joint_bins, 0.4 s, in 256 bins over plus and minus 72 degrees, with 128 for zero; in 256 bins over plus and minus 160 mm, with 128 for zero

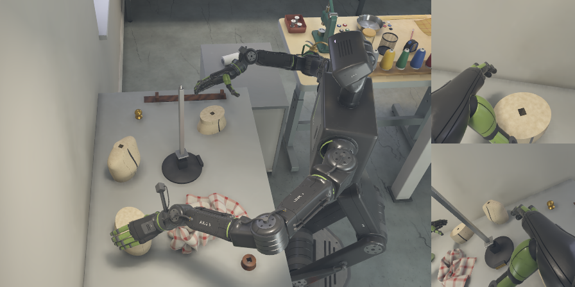R joints 9 56 -5 109 102 -47 33, 467 -221 235, -1 92 -40, 100 -1 -5, 96, tips 15 -36 106, 21 130 107, 3 130 108, -13 130 105, -31 125 84. L joints 90 57 -112 81 48 -27 111, 651 356 150, 39 -46 -79, -76 -65 0, 96, tips 15 33 109, 21 -127 110, 4 -128 111, -13 -128 107, -30 -123 86. Torso joints 458. Base. Camera 328 1161 1509, 6 -66 -75, -99 -14 4

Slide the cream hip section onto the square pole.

128 128 128 128 128 128 128 255 128 128 128 128 128 128 128 128 128 128 128 128 128 128 128 125 126 129 126 125 128 131 255 128 127 129 128 128 128 128 129 128 128 130 129 129 130 130 128 128 128 128
